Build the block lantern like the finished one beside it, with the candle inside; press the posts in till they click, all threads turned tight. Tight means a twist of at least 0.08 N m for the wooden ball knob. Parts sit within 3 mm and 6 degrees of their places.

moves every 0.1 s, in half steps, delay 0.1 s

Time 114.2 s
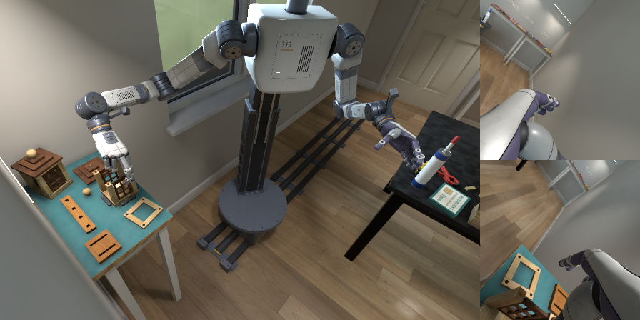C544 R415664397494596474579488439096t515488623i524604625m506606625r490540566l479539560e433637491 L628624394445513417417501555096t515512623i521394624m504394625r487393622l472396602e640662518

R565530444527484494500
R547552460523488495500
R527572476514492495500
R513584488509494498500
R504590496506494497500
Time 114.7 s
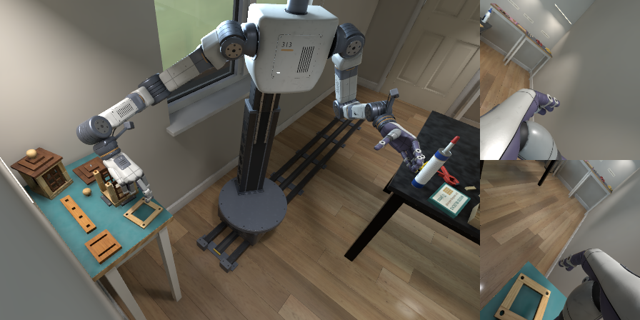C544 R429674386500600494585497447096t515488623i524604625m506606625r490540566l479539560e429632476 L628624394445513417417501555096t515512623i521394624m504394625r487393622l472396602e640662518

R501582499504496499500
R500566500504498499500
R500542500
R500520500
hold
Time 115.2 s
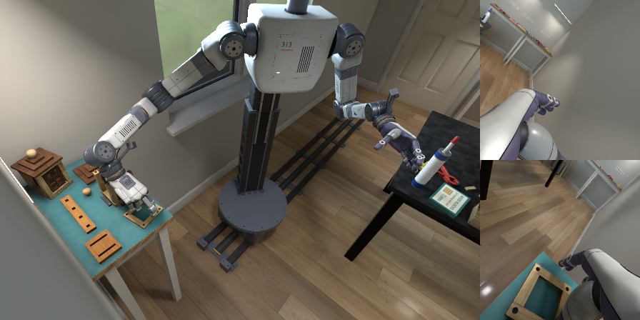C544 R429692386502600499586498450096t515488623i524604625m506606625r490540566l479539560e433636471 L628624394445513417417501555096t515512623i521394624m504394625r487393622l472396602e640662518

R500500500
hold
R500504500
R500518500501498501500
R500534500
R500538500
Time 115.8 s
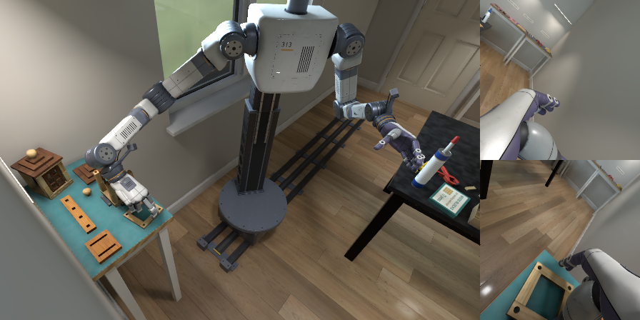C544 R429694386501600499587498450096t515488623i524604625m506606625r490540566l479539560e434637470 L628624394445513417417501556096t515512623i521394624m504394625r487393622l472396602e640662518

R499532499501500501500
R500520500
hold
hold
Rt500504501i500495500m500494500
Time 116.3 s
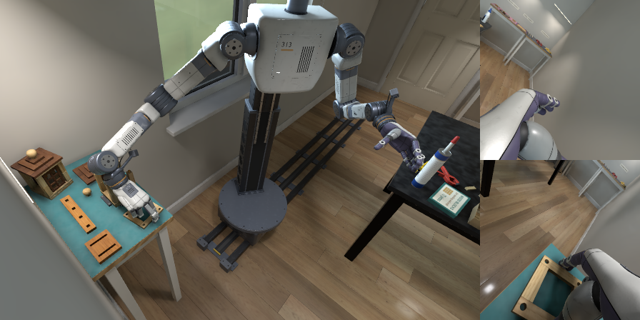C544 R429700386500600500587500450096t515488623i524604625m506606625r490540566l479539560e435639468 L628624394445513417417501556096t515512623i521394624m504394625r487393622l472396602e640662518

Ri500495500
Rt500505501i500497500m500494500
Rt500503501i500504499m500494501
Rm500494500
hold
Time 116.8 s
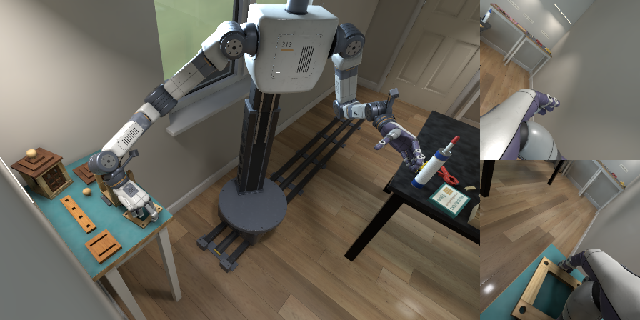C544 R429700386500600500587500450096t515489623i524600626m506600625r490540566l479539560e435639468 L628624394445513417417501556096t515512623i521394624m504394625r487393622l472396602e640662518

Rt500508502i500499500m500497500
Rt500515503i500495501m500495501r500500498l500501498
Rt500522504i500492502m500491501r500500497l501500497
Rt500520503m500489501l501500497
R500498500i499493502m500488500r500500497l501500497
R500480500i499492502m500487500r500500497
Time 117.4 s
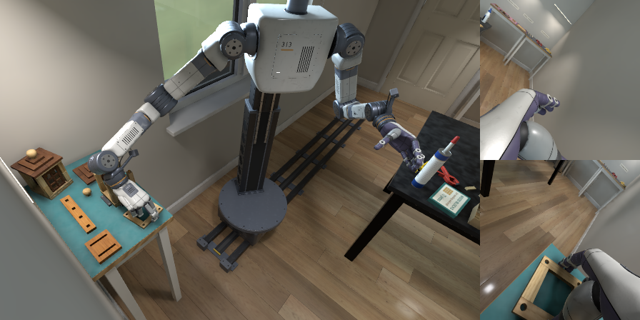C544 R429700386500600500587500450093t515493625i524601626m506600625r490540563l479539557e435639468 L628624394445513417417501556096t515512623i521394624m504394625r487393622l472396602e640662518

R499456499l500500498
R499424499500502500500r500500497l500500498
R500402500500504500500
R499386501500506500500r500501497l500501498e469462520
R494388505501506499500e469460517
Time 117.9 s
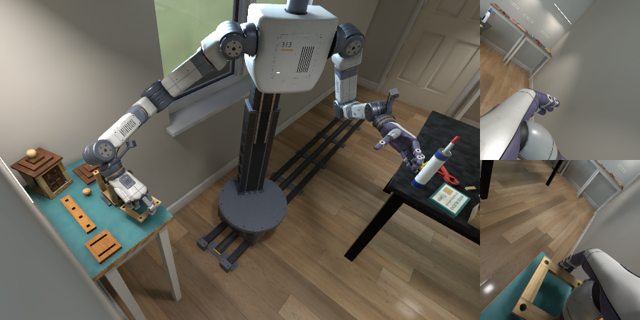C544 R429687386500600500586500449092t515493624i523601626m506600625r490540559l479539554e432635471 L628624394445513418417501556096t515512623i521394624m504394625r487393622l472396602e640662518

R478396517500506497500
R460410531499508499500t499518503i500493502r500501498l500501499
R438438548500510500500
R423462561501512499500
R416484568501512499500r500502499l500501499
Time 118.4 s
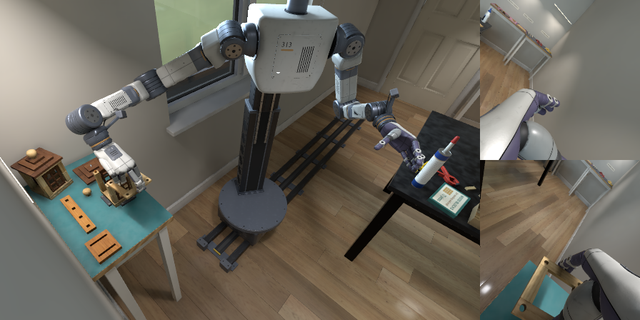C544 R422663391500600499583499444093t515492624i524601626m506600625r490541557l478541552e426627477 L628624394445513418417501556096t515512623i521394624m504394625r487393622l472396602e640662518

R416498565500512500500
R432510553501510501500
R451520539501506501500
R473532521
R487536509
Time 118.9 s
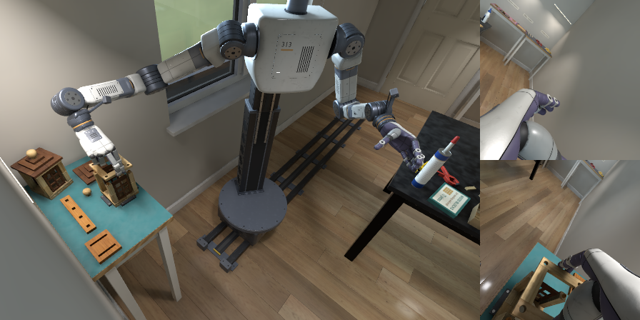C544 R404662406501600500577499436092t514492624i524600626m506599625r490543556l478542551e425627485 L628624394445513418417501556096t515512623i521394624m504394625r487393622l472396602e640662518

R494526503
hold
hold
hold
R504502499504502496500
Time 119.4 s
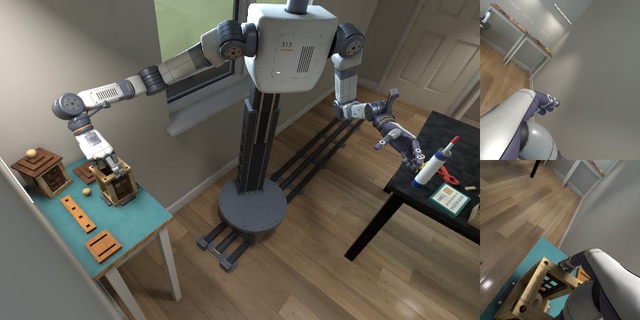C544 R402667407501600500577499436092t514492624i524600626m506599625r490543556l478542551e426628485 L628624394445513417417501556096t515512623i521394624m504394625r487393622l472396602e640662518

R506504497509504492500
R503504497
R500504500
R500506500t501519503
R500506500
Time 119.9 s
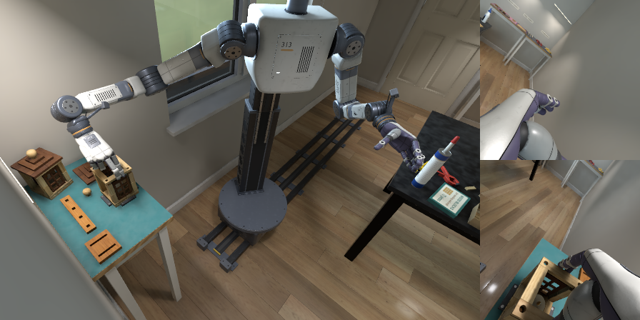C544 R402668407504600504576499435092t514492624i524600626m506599625r490543556l478542551e425627483 L628624394445513417417501556096t515512623i521394624m504394625r487393622l472396602e640662518

R500508500
R500508500
R500510500
R500510500
hold
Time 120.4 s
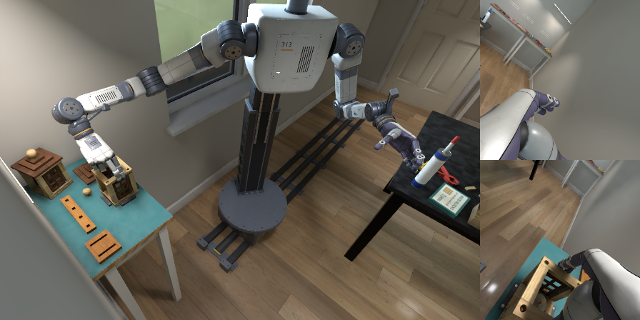C544 R402670407504600504576499435092t515492624i524600626m506599625r490543556l478542551e426627483 L628624394445513417417501556096t515512623i521394624m504394625r487393622l472396602e640662518

hold
hold
hold
Rt498490496i501507497m500508499
Rt497484494
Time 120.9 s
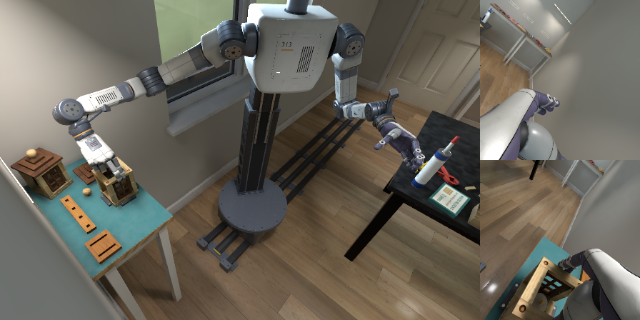C544 R402671407504600504576499435093t515492624i524600626m506599625r490543556l478542551e426628483 L628624394445513417417501556096t515512623i521394624m504394625r487393622l472396602e640662518

Rt497484493m501508499
Rt498493497i500506498m500506499
Rt500502501i498505498m499503500
Rt501507503m498501500
Ri498504499m498501501
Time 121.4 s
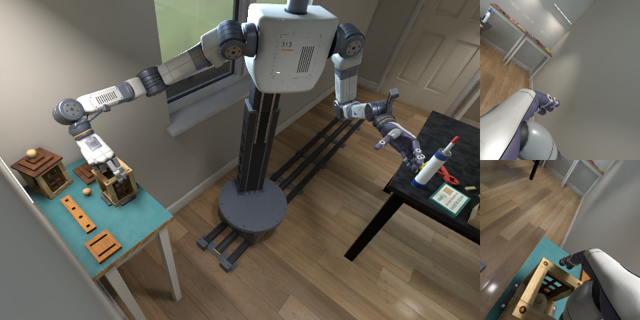C544 R402671407504600504576499435096t512480619i523607624m506610624r490543556l478542551e426628483 L628624394445513417417501556096t515512623i521394624m504394625r487393622l472396602e640662518

Ri499502500
Ri499502500m499500501
hold
hold
R500490500
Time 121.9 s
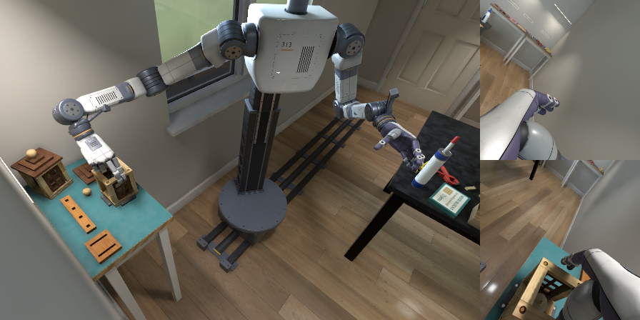C544 R402671407504600504576499435096t513484621i521609623m504610625r490543556l478542551e426628483 L628624394445513417417501556096t515512623i521394624m504394625r487393622l472396602e640662518

R500478500
R500472500
R500474500
R500484500
hold
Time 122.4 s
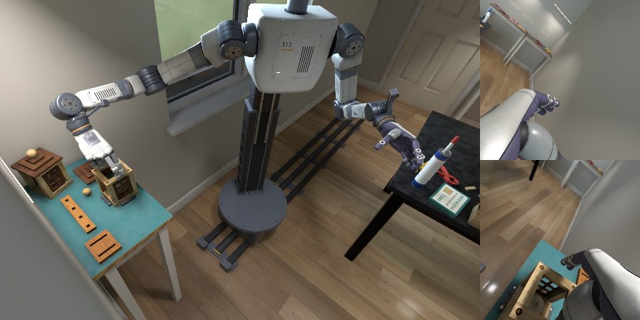C544 R402666407504600504576499435096t513484621i521609623m504610625r490543556l478542551e425627484 L628624394445513417417501556096t515512623i521394624m504394625r487393622l472396602e640662518

hold
hold
R496488498500504500500t502511503i502492502m502491500r500497510l501497509
R490478498500508500500t502518503i502486502m502485500
R480480499500520500500i502487502
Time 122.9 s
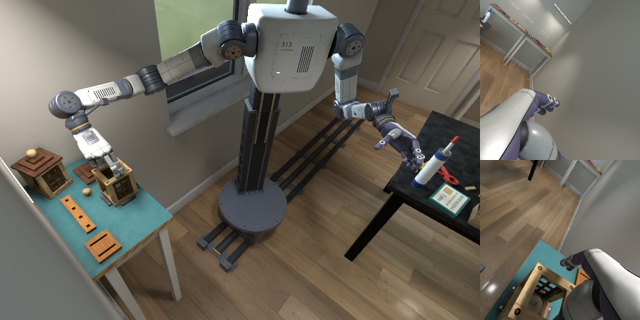C544 R402664406504600503575499434096t513488622i522603625m505605625r490541561l479540555e425626483 L628624394445513417417501556096t515512623i521394624m504394625r487393622l472396602e640662518

R473490497501532501500t501511501i501491499m501488500
R468498497501538501500i500491499m500488500e502500514
R466500496500538503500i500490500m500488500
R465500497499538501500t500502498i500488500m500488500
R466500496499538501500t500509499i500489500m500490500
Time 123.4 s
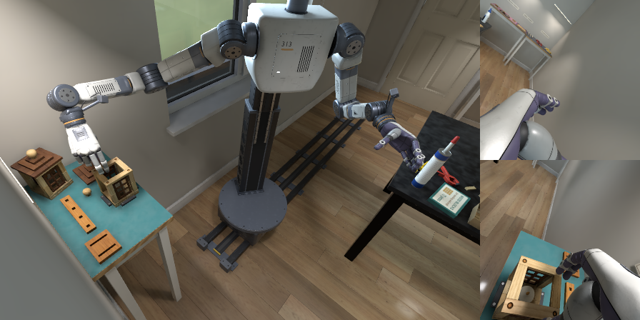C544 R395662406504600503554500416066t515504625i523585626m506584625r490540566l479539560e425626486 L628624394445513418417501556096t515512623i521394624m504394625r487393622l472396602e640661518

R466500496500538503500t500511500i500495500m500495500
R465500494500538503500t500512500i500496500m500497500
R466502496500538503500t500503500i500497500m500497500
R468504497500538503500t500502500i500498500m500498500
R470506497500538503500t500503500i500497500m500498500
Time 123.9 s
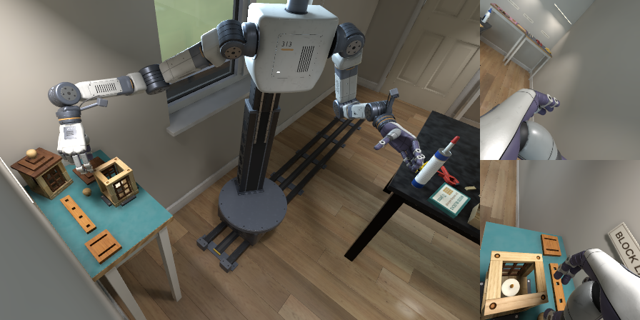C544 R386662404503600501523501403044t515516624i523575626m506575625r490540566l479539560e426628488 L628624394445513418417501556096t515512623i521394624m504394625r487393622l472396602e640661518

R472506496500540503500t501511499i500495499m500495499r500500498l500501498
R475508496500540503500t500503500i500499500m500499500r500500501l500500499
R476512497500538503500t500499500i500502500m500502500l501500500
R479516498500536503500l500500501
R479522498499534501500i500502500l500500501
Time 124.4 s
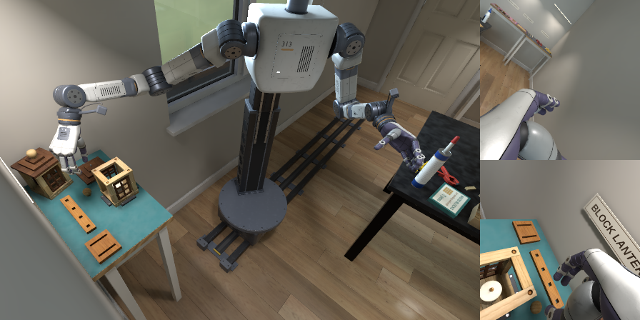C544 R379665404502600501489501401039t515520624i523574625m506574625r490540566l479539559e428630490 L628624394445513417417501556096t515512623i521394624m504394625r487393622l472396602e640661518

R478542496500534500500
R476564497501534501500
R485580498500532503500
R494586500500530503500e524532503
R500578500500526503500
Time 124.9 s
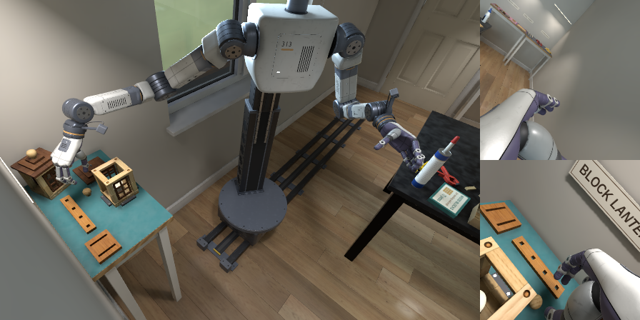C544 R374679403501600500461500408042t515518624i523575625m506575625r490540566l479539560e432635489 L628624394445513417417501556096t515512623i521394624m504394625r487393622l472396602e640661518

R500558500500520503500
R500530500
R500512500500504500500
hold
hold
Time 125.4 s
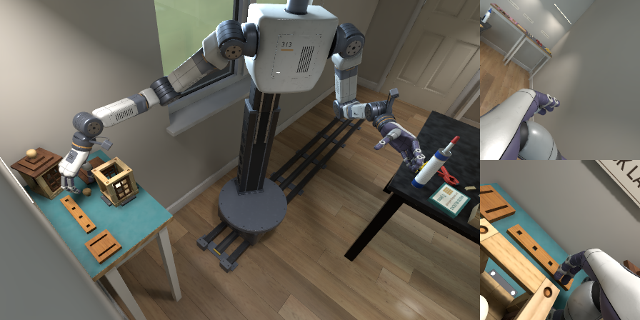C544 R374689403500600500450500413042t515518624i523575625m506575625r490540566l479539560e435640489 L628624394445513417417501556096t515512623i521394624m504394625r487393622l472396602e640662518

hold
hold
hold
hold
hold
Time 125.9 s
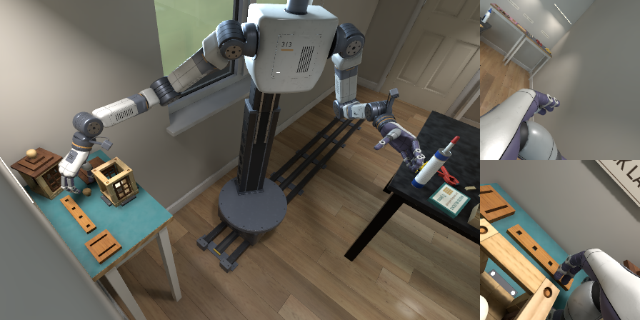C544 R374689403500600500450500413042t515518624i523575625m506575625r490540566l479539560e435640489 L628624394445513417417501556096t515512623i521394624m504394625r487393622l472396602e640662518

R501512499
R501524499
R501534501
R501534501500498500500
R500530500
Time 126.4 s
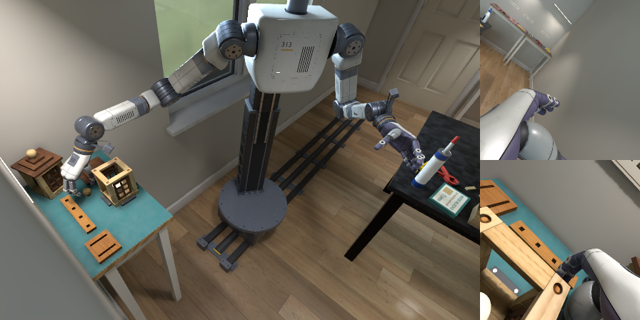C544 R375693403500600500450500413042t515518624i523575625m506575625r490540566l479539560e436641488 L628624394445513417417501556096t515512623i521394624m504394625r487393622l472396602e640662518

R500522500
R500512500
hold
hold
hold
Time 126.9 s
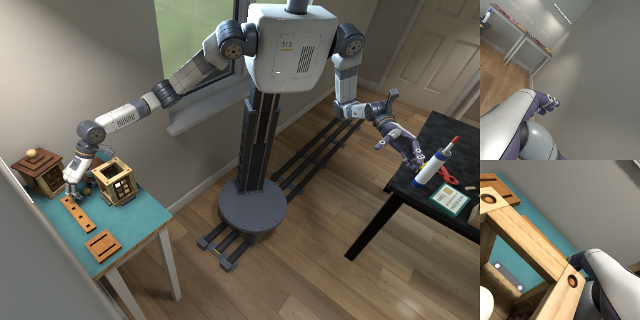C544 R374697403500600500451500413042t515518624i523575625m506575625r490540566l479539560e437642487 L628624394445513417417501556096t515512623i521394624m504394625r487393622l472396602e640662518

hold
hold
hold
hold
Rt500505500i500495500m500495500
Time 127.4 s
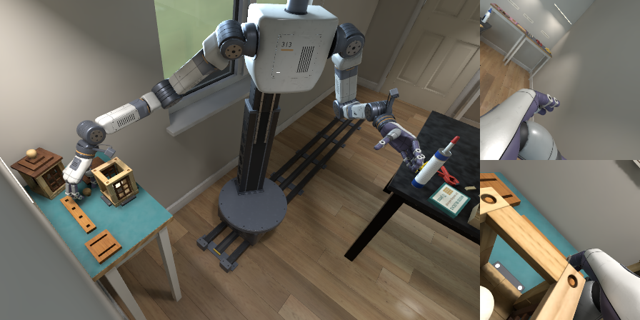C544 R374697403500600500451500413042t515518624i523575625m506575625r490540566l479539560e437642487 L628624394445513417417501556096t515512623i521394624m504394625r487393622l472396602e640662518

hold
Rt500505500i500495500m500495500
Rt500504500i500495500m500495500
Rt500504500i500495500m500495500
Rt500504500i500495500m500495500
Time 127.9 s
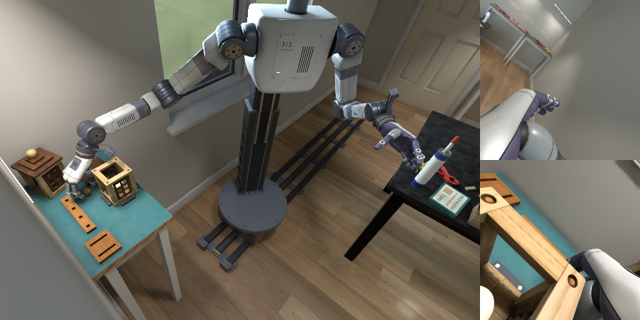C544 R374697403500600500451500413028t515524624i523568625m506568625r490540566l479539560e437642487 L628624394445513417417501556096t515512623i521394624m504394625r487393622l472396602e640662518

Rt500504500i500495500m500495500
Rt500499500i500495500m500498500
Ri500497500m500501500
Rt500506499i500499499m500498499r500500499l500500499
Rt501513497i499497499m500495498r500500497l501500497
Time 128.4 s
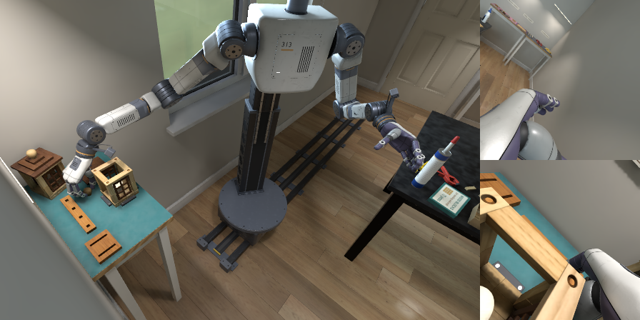C544 R374697403500600500451500413024t515524625i524563626m506565625r490540566l479539560e437642487 L628624394445513417417501556096t515512623i521394624m504394625r487393622l472396602e640662518

hold
R500494500t501509498r500500497l501501497
R500476500t501509498i499495498r500500497l501500497
R500452500m500494498
R500424500t500510498r500500497l500500498
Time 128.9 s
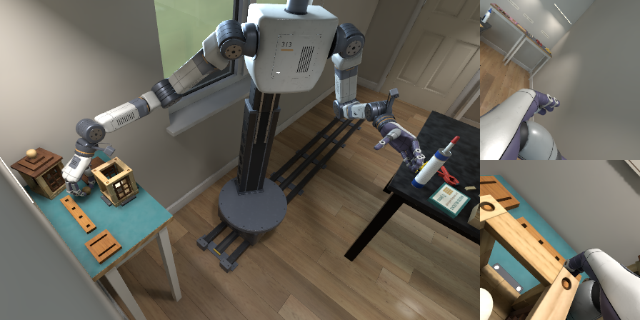C544 R374694403500600500451500413021t515528624i523563625m506565625r491540562l479539555e437642488 L628624394445513417417501556096t515512623i521394624m504394625r487393622l472396602e640662518

R498408504r500500497l500500498
R495408518t501511497l500500498
R492422539r499501497l500501498
R487450566t501513497i500495499
R482474587t501514496i500494498m500493497
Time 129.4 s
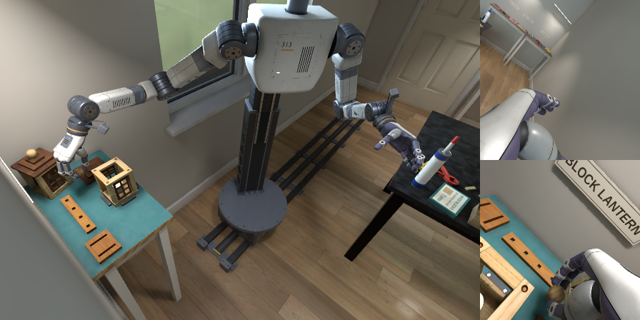C544 R373674408500600500451500413021t516528624i523563625m506565625r490540558l479540552e433637493 L628624394445513418417501556096t515512623i521394624m504394625r487393622l472396602e640662518

R480498600r500501499l500501499
R480514594
R485538573r500501499l500501499
R489552548
R495556524
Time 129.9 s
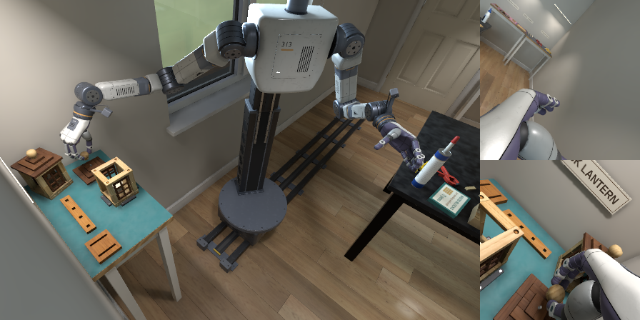C544 R369677429500600500451500413020t516528624i524563625m507565625r490542556l478542551e437638506 L628624394445513418417501556096t515512623i521394624m504394625r487393622l472396602e640662518

R498546507r500502499
R500526500
hold
hold
R500504500
R500508500
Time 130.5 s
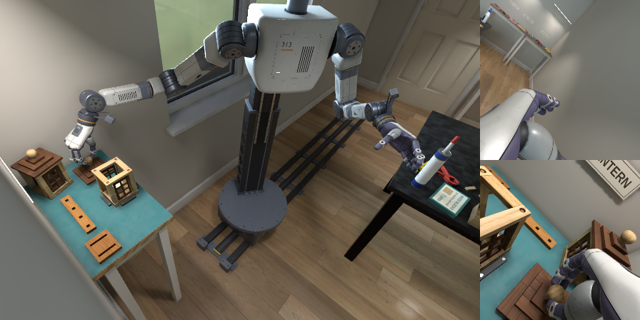C544 R368684431500600500451500413020t516528624i524563625m507565625r490543556l478542551e440640506 L628624394445513417417501556096t515512623i521394624m504394625r487393622l472396602e640662518

R501508501
R501504501
R500504500
R500506500
R500508500
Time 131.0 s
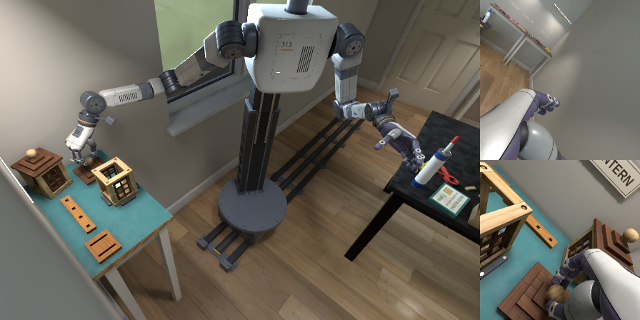C544 R368686431500600500451500413020t516528624i524563625m507565625r490543556l478542551e440640506 L628624394445513417417501556096t515512623i521394624m504394625r487393622l472396602e640662518

R500508500
R500508500
R500506500
hold
hold
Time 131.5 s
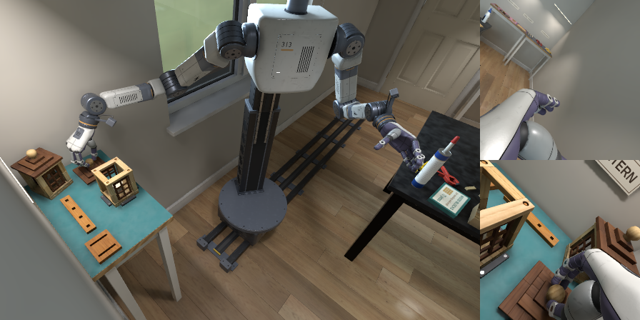C544 R368687431500600500451500413020t516528624i524563625m507565625r490543556l478542551e440641506 L628624394445513417417501556096t515512623i521394624m504394625r487393622l472396602e640662518

R500504500
R500506500500508500500t502512497i498495499
R500506500501542499500
R500506500501580499500t502511497m499494498
R500508500500604500500t501511497i499495499e550556460
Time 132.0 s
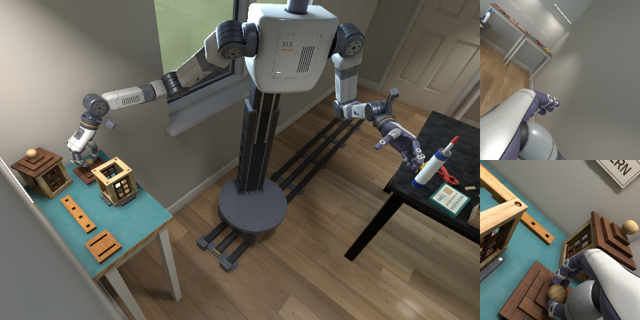C544 R368688431500600500436500423021t516528624i523563625m507564625r490543556l478542551e442642506 L628624394445513417417501555096t515512623i521394624m504394625r487393622l472396602e640662518

R500506500500614500500
R500506500500620500500
R500506500501620499500
R501506501501620499500
R501506501501620499500e500498381
